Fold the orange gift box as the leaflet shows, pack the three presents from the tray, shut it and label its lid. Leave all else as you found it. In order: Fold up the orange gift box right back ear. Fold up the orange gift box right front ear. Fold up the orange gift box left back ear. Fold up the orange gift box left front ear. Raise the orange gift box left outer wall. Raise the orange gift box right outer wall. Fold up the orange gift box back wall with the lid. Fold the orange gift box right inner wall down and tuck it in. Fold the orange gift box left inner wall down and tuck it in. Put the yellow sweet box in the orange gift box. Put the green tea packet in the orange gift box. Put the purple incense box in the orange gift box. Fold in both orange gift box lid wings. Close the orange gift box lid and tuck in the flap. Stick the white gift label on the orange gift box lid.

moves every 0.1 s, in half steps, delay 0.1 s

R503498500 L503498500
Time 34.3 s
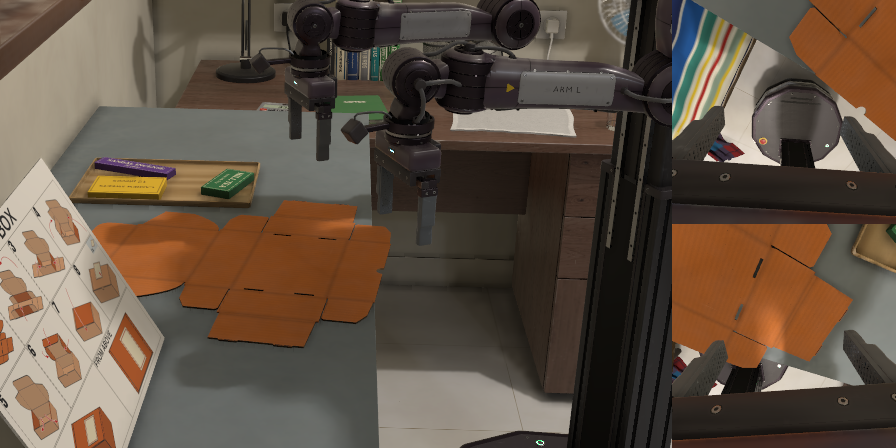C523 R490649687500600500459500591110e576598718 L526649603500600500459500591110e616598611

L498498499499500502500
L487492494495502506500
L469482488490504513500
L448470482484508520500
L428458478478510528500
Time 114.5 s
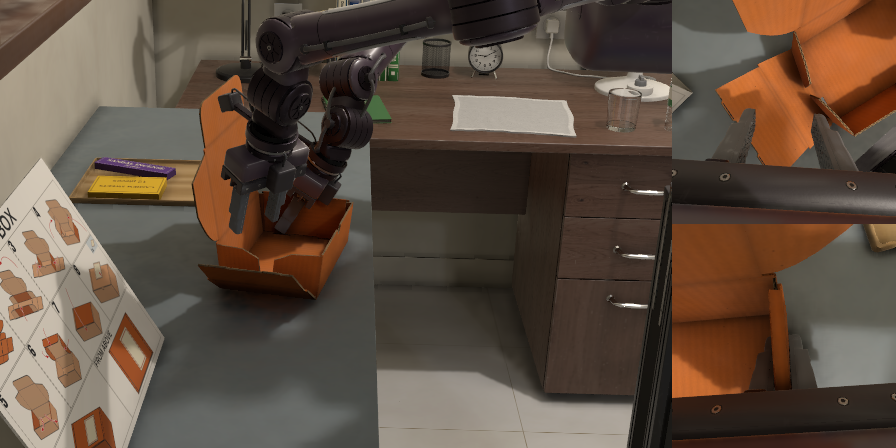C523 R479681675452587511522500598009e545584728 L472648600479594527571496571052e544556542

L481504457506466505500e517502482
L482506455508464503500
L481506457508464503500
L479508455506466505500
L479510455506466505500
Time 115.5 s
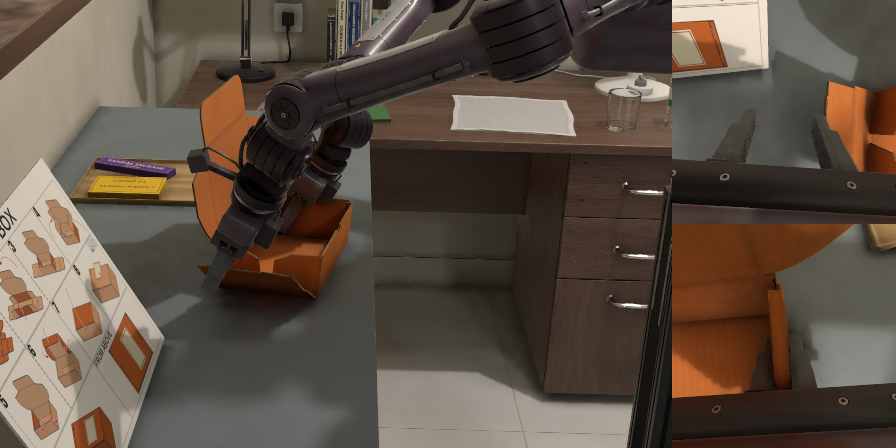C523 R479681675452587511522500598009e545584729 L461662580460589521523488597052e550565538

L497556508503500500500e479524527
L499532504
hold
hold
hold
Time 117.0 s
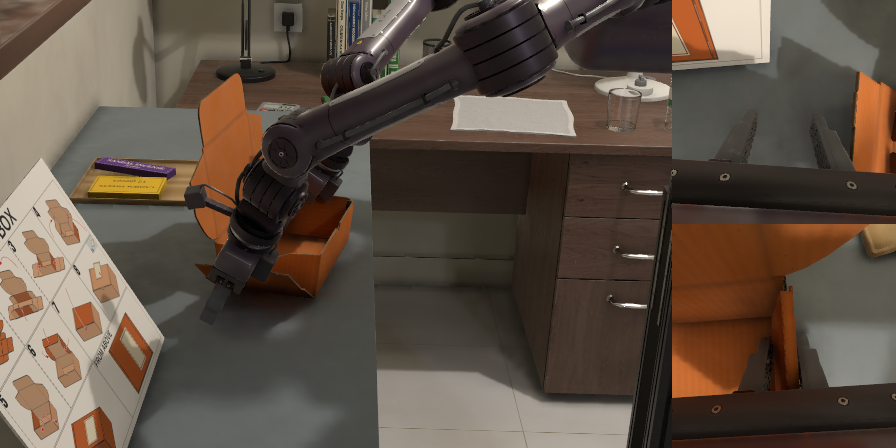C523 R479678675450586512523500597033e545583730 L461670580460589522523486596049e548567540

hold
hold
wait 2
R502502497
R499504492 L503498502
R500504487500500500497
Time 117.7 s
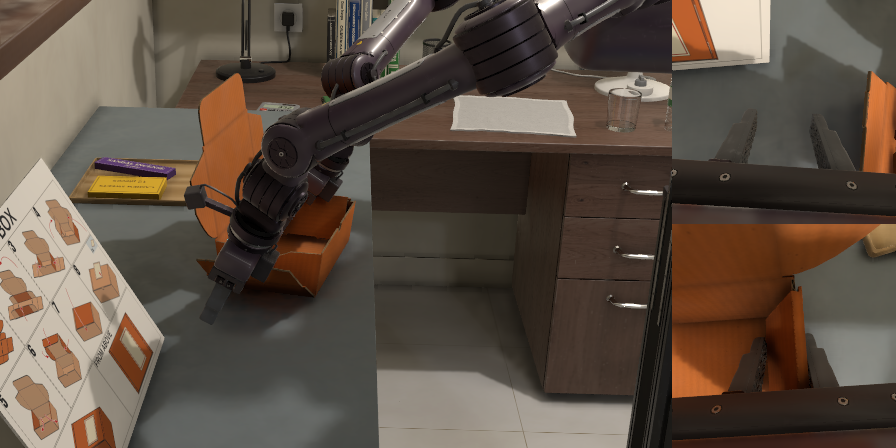C523 R479679674450586512523500597033e545584729 L461670580460589522523486596049e548567540

R500502487500500500490
R502500497
R503498505
R504496514500500500490
R505494519502500501490
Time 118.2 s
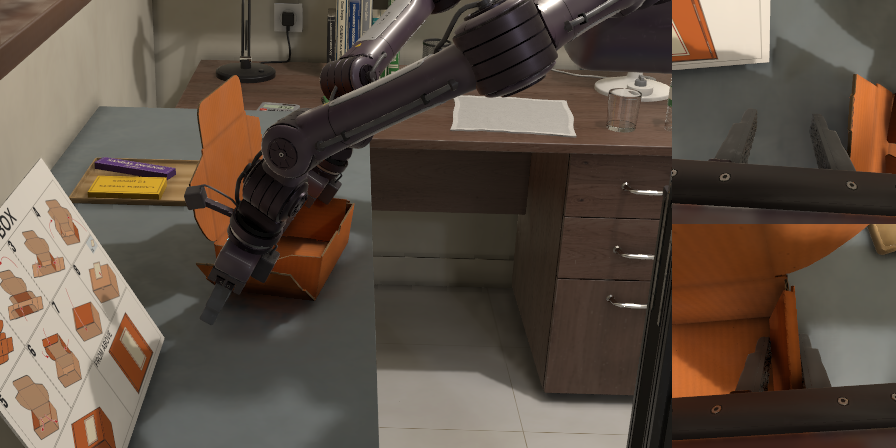C523 R479679674450586511523500597017e545584729 L461670580460589522523486596049e548567540

R506492518502500501492
R504494514
R502496507500500500496
hold
hold
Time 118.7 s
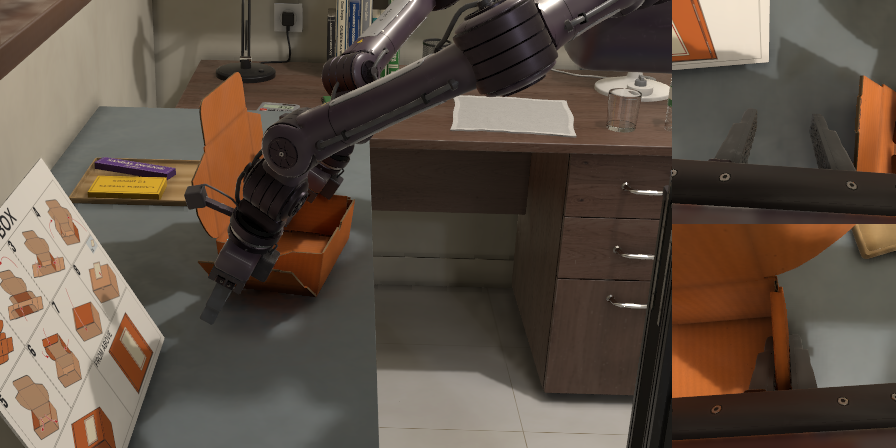C523 R480678676450586512522500597009e546583731 L461670580460589522523486596049e548567540

hold
hold
hold
hold
hold
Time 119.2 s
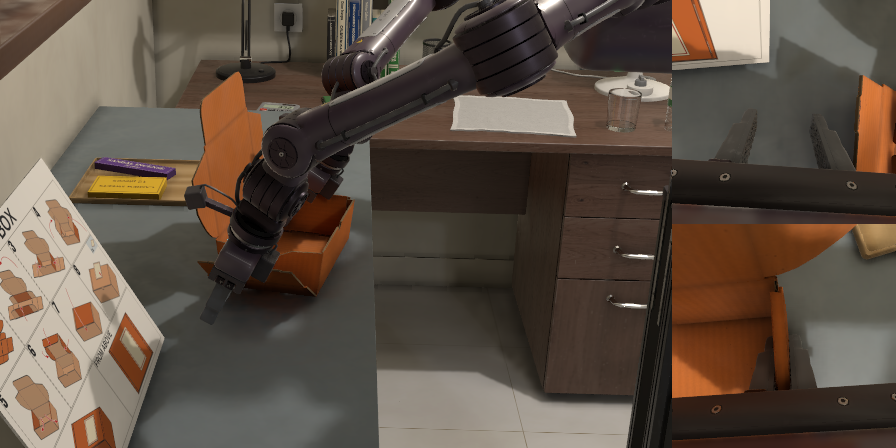C523 R480678676450586512523499597009e546583731 L461670580460589522523486596049e548567540

hold
hold
hold
hold
hold
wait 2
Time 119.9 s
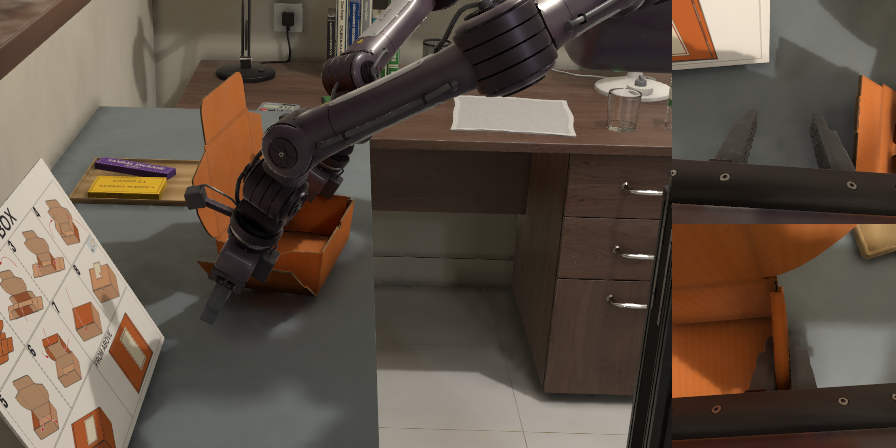C523 R480678676450586512522500597009e546583731 L461670580460589522523486596049e548567540

hold
hold
hold
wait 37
R502502501
R503510500
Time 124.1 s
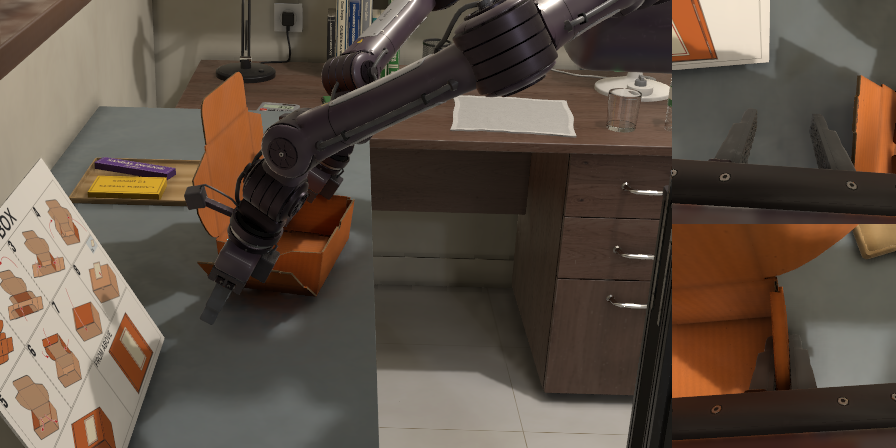C523 R479678676450586512523500597009e546584731 L461670580460589522523486596049e548567540

R503518500e496502486
R501522498
R501532498
R502542497
R502546497
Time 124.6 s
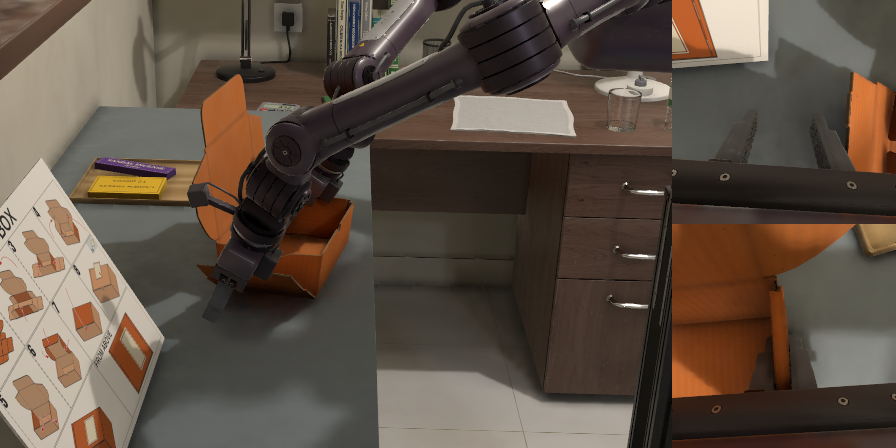C523 R479680676449585512523500597009e545584729 L461670581460589522523486596049e547568541

R504550495
hold
hold
R501546496
hold
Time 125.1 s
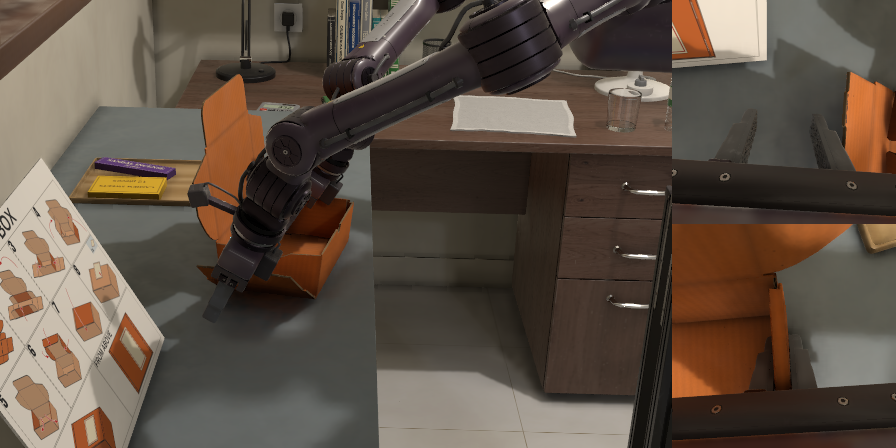C523 R480681676450586512523500597009e545584728 L461670581460589522523486596049e547568541

R496504499500500500500 L496504499
hold
hold
hold
hold
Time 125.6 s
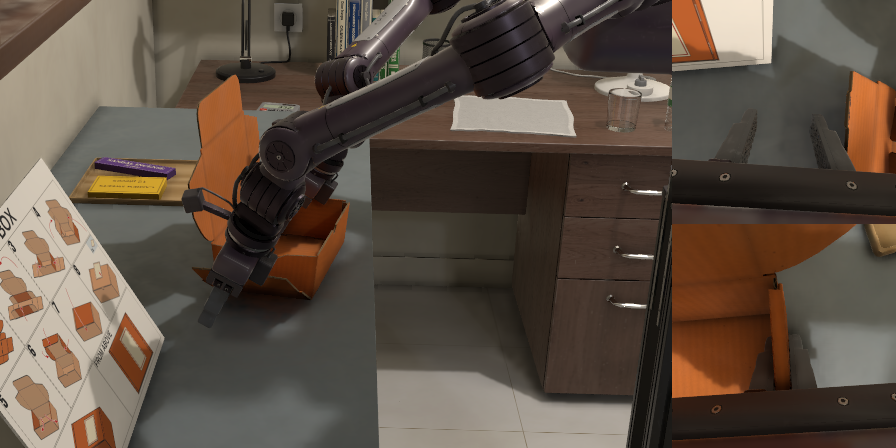C523 R478680675452587511522500597009e545584728 L460671580460589522522486596049e548568540

R506502505
R505502504
hold
R505498504
R508494503501500506500
